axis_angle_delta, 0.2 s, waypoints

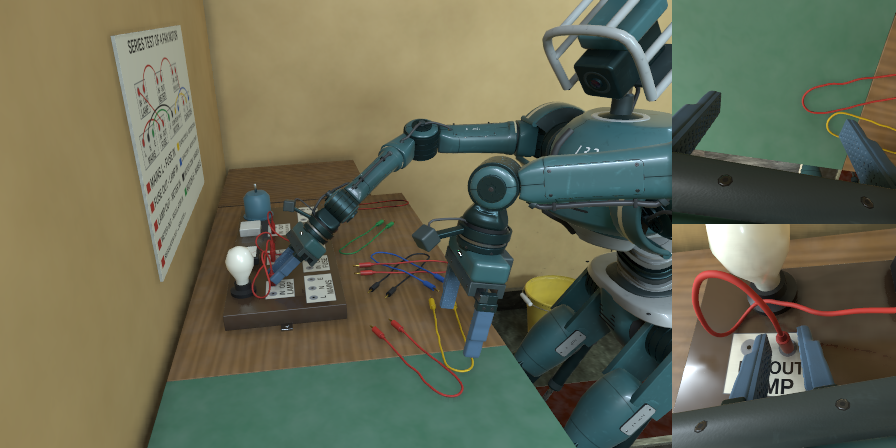R 728 -51 61, 74 18 -64, 23 -97 0, 25. L 443 358 175, 19 -1 -98, 0 -100 1, 110. Base. Camera 644 975 595, -5 -92 -38, -100 7 -5

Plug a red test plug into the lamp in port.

right position: 0.0 0.0 0.0; rotation: -0.08 0.94 -0.33 0.1; gripper: 3.0
left position: 0.0 0.0 -0.1
base: 0.0 0.0 0.0
